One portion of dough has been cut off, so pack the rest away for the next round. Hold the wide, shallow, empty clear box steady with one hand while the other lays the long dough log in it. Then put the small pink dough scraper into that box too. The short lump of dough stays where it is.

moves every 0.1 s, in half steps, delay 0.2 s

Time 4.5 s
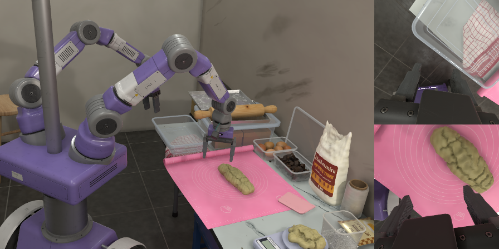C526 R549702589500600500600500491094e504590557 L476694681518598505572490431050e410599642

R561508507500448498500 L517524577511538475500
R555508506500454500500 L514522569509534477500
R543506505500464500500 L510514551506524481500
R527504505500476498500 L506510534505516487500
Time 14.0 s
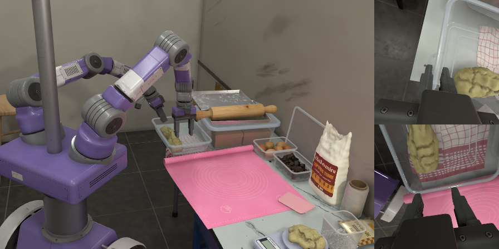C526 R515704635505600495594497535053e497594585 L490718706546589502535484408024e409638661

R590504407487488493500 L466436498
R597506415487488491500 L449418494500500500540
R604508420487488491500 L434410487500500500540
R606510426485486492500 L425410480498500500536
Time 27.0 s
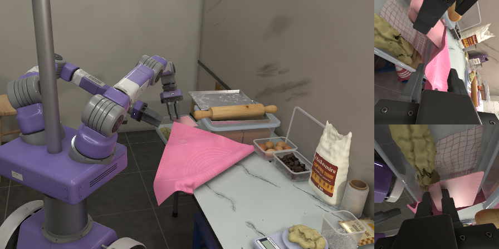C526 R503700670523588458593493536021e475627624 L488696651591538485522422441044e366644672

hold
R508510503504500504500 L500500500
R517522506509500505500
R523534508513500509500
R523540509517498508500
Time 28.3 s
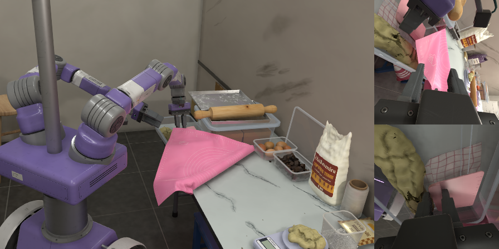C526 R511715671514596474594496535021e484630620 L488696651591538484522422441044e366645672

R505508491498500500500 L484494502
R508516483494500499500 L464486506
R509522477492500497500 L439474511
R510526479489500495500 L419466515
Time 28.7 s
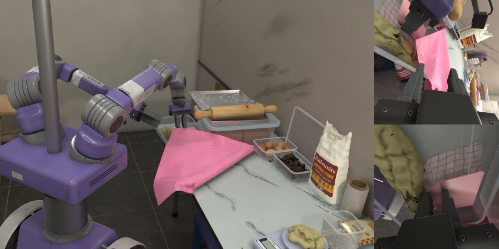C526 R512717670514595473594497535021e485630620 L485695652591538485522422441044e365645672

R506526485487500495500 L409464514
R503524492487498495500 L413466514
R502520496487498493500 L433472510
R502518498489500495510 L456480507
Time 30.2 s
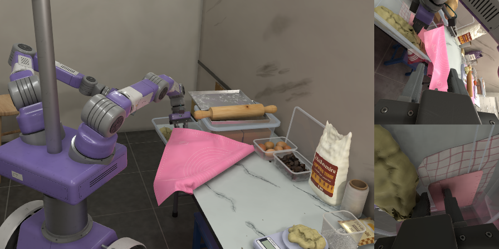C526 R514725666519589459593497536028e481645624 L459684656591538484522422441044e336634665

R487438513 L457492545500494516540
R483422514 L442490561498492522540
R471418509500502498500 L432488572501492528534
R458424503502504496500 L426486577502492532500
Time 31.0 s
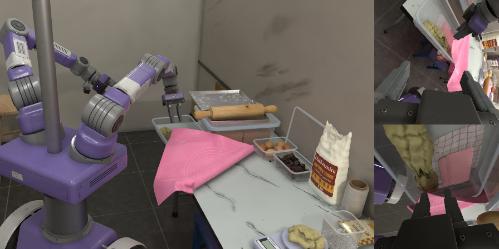C526 R503701667521589460594492533029e477622622 L438681678578563493549433444094e335605654

R446500428516530466500 L446490554500494522500
R457510420520534460500 L464492536500496516500
R464518415521536457500 L482496520501498508500
R470522413523538457500 L493500509
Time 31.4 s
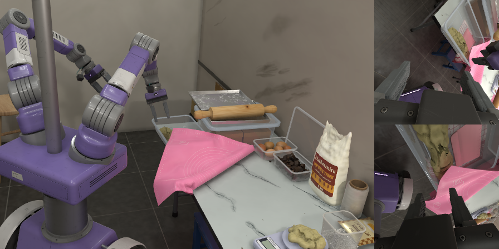C526 R488696655534587464594470515046e470601615 L424678692565576497564444447094e339596649

R475528416523538457500
R481532422521538455500
R491546420521538455500
R498562414523536455500
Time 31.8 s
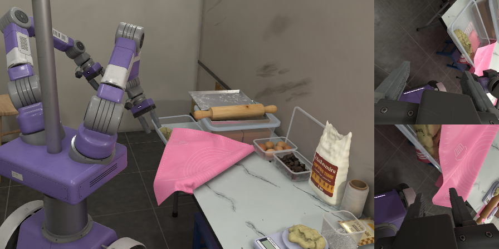C526 R481701636552579467578441482046e456593613 L421677695562578498566446448094e340595649

R507572419521534457500e431570546
R514574430520534462500
R514562448517528468500
R510542465512518479500
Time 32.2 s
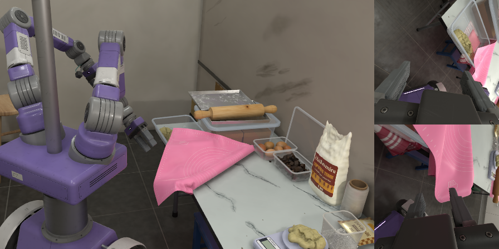C526 R480714618567564463546424454046e439604621 L421677695562578498566446448094e340595649

R504522481507510489500
R501508494504504496500
hold
hold
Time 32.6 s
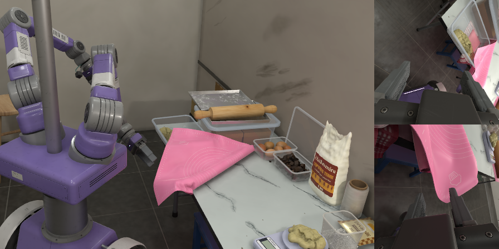C526 R483724610572555457524423441046e432617627 L422677695562578498566446448094e340595649

R513508492500498496500
R528518485501494492500
R538526482503492488500
R542526479502492484500
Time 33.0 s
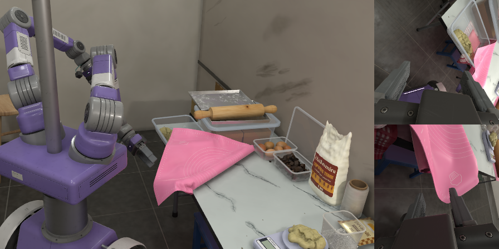C526 R484724609573554458522423441046e431619627 L422677695562578498566446448094e340595649

R538524482500492486500
R530520485501492490500
R517512492501496494500
R506502497
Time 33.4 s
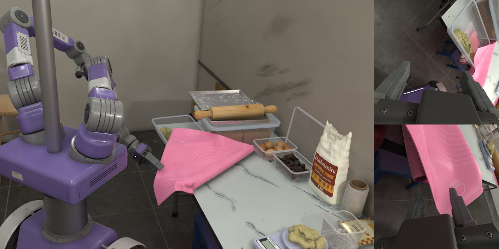C526 R493730605581546463518421441046e425631629 L422677695562578498566446448094e340595649

R500500500
R500500500500500500460
R500500500500500500460
R500500500500500500460
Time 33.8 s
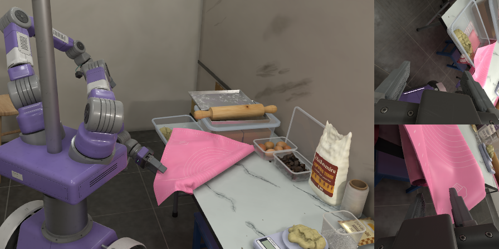C526 R495731603583544464516421441046e423635629 L422677695562578498566446448094e340595649

R500500500500500500463
hold
hold
hold
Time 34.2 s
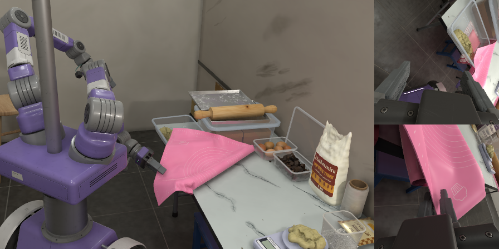C526 R495731603583544465516421441008e423635629 L422677695562578498566446448094e340595649

hold
hold
hold
R506484499503502506500
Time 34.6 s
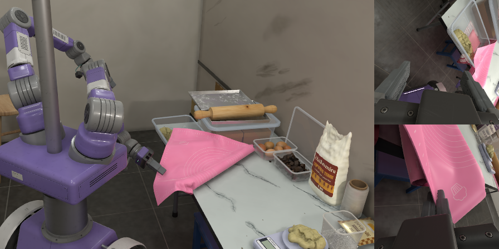C526 R495732603583544465516421441005e423635629 L422677695562578498566446448094e340595649

R516466496503504512500
R525448493506506515500
R531436492508508517500
R537430490508510519500e569392472
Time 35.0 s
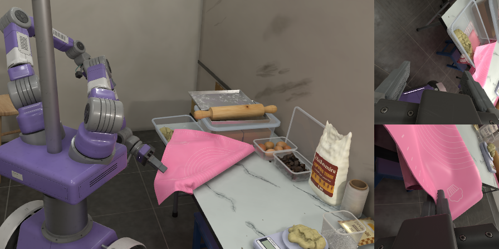C526 R497728603580548464519423440005e425629628 L422677695562578498566446448094e340595649

R539430486506510519500
R542434483508508521500
R546438479513506523500
R551442472515506528500
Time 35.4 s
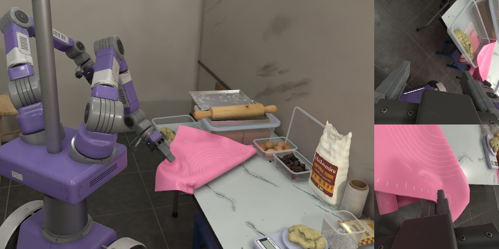C526 R504713601569561462526430434006e439606622 L422677695562578498566446448094e340595649

R555444468520506532500
R558446463522504534500
R560448461520504532500
R562450459520504532500
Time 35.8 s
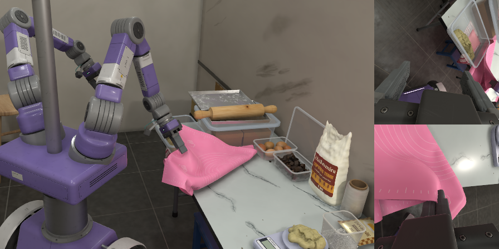C526 R515700595552579468536445425006e460584602 L422677695562578498566446448094e340595649

R564454457522504534500
R565462453524504534500
R565472449524504532500
R564484447525502527500
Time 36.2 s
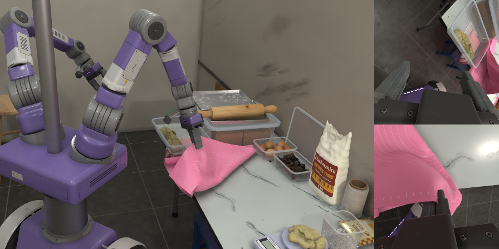C526 R529689586529594480544469416006e479573567 L422677695562578498566446448094e340595649

R566494442527502525500
R566506440529502525500
R562518441531502525500
R556530443529502523500
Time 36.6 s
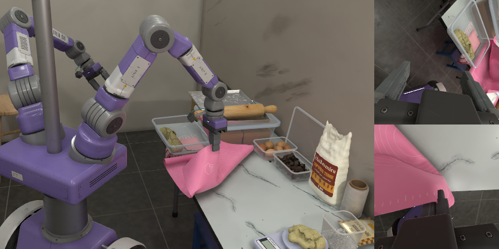C526 R543685574507600499546496411005e487576555 L422677695562578498566446448094e340595649

R552538446527504521500
R547546451522504518500
R541552453520504516500
R536558458518504516500
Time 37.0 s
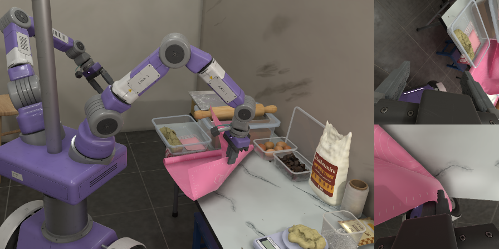C526 R556690561489597520542523412005e503589552 L422677695562578498566446448094e340595649

R530562460518504516500
R525558467516504514500
R519550472511504511500
R515544476 L500500500
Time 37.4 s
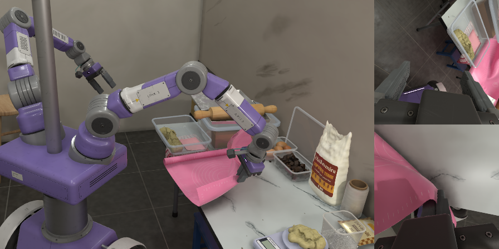C526 R565703552477591534535541416005e517609546 L422677695562578498566446448094e340595649

R514542480
R514540482
R512540483
R510538483
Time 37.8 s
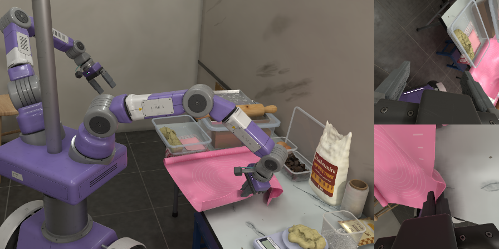C526 R568713546473588539532547417005e522624541 L422677695562578498566446448094e340595649

R507534487
R503520494
hold
hold
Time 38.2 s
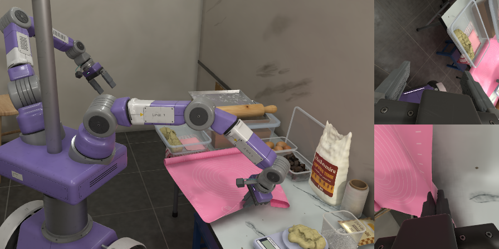C526 R571722542473588539532547417005e524633539 L422677695562578498566446448094e340595649

hold
hold
R500500500
hold
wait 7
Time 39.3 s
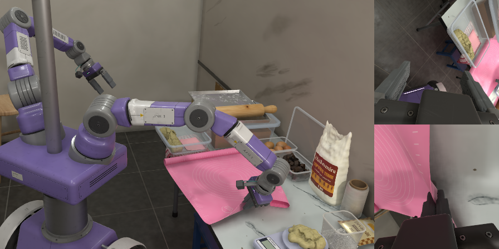C526 R571722542474588539532546417005e524634539 L422677695562578498566446448094e340595649

hold
hold
hold
hold
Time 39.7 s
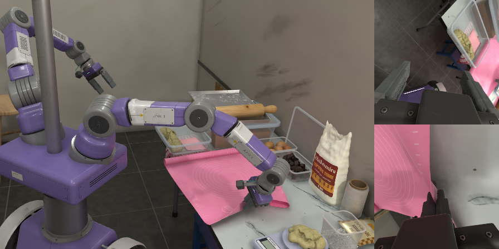C526 R571722542474588539532546417005e524634539 L422677695562578498566446448094e340595649

R500500500502500500500
hold
hold
hold
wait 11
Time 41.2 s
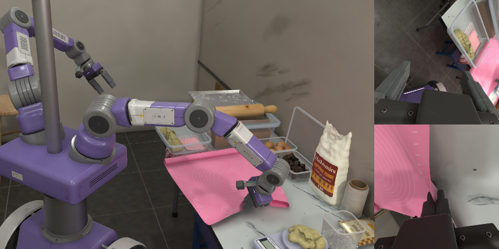C526 R571722542474588540532547418005e524634538 L422677695562578498566446448094e340595649

hold
hold
hold
hold
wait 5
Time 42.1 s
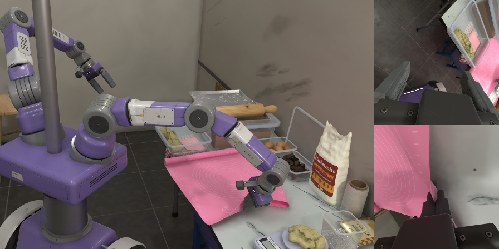C526 R571722542474588540532547418005e524634538 L422677695562578498566446448094e340595649

hold
hold
hold
hold
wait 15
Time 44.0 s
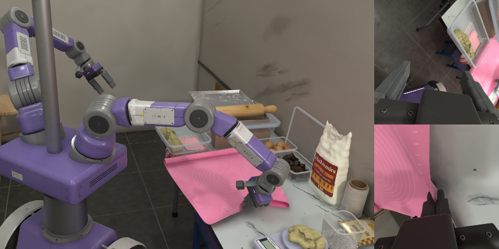C526 R571722542474588540532547418005e524634538 L422677695562578498566446448094e340595649

hold
hold
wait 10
R497488510494500499500
R492474523485500496500
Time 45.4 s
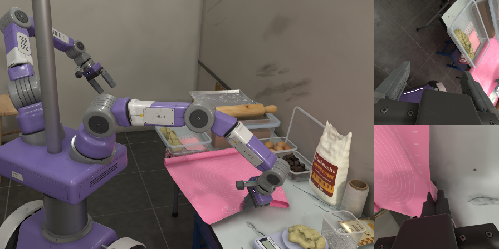C526 R571722542474588540532547418005e524634538 L422677695562578498566446448094e340595649

R486456540477500491500
R481444548473500489500
R480438555468500487500
R478438557466500488500
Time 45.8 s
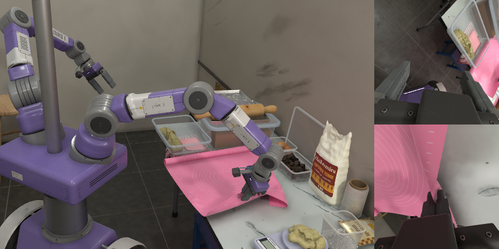C526 R568715549478593528534534412005e522622545 L422677695562578498566446448094e340595649

R479440561464500488500
R479446565460500486500
R480456571458500485500
R480466575456500485500
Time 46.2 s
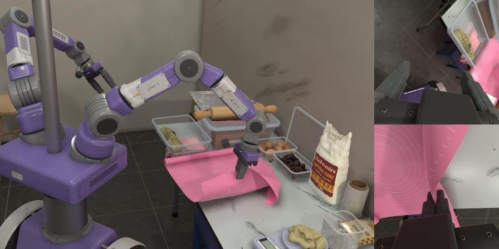C526 R564702562488599503536507407005e512601561 L422677695562578498566446448094e340595649

R482476576456500485500e448500614
R484484574458498485500e450516614
R487490560466498486500e459522587
R490494539477500491500
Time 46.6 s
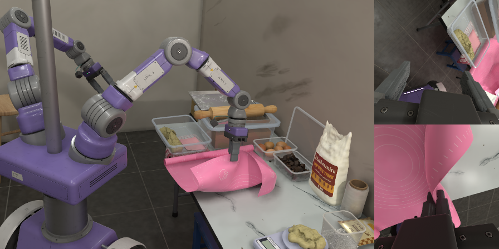C526 R559695578500596471534473410005e500595582 L422677695562578498566446448094e340595649

R496498521487500495500
hold
hold
hold
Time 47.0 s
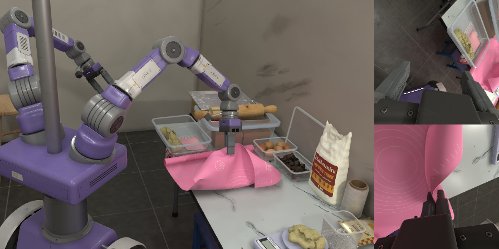C526 R558694586506590457533457416005e494599596 L422677695562578498566446448094e340595649

hold
R500500500
hold
hold
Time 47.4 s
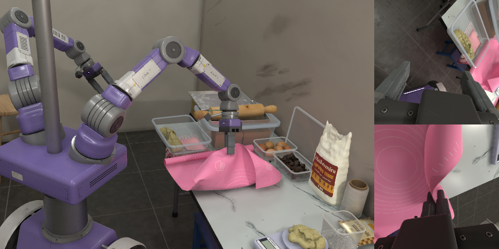C526 R558694586506590457533457416005e494599596 L422677695562578498566446448094e340595649

hold
hold
hold
hold
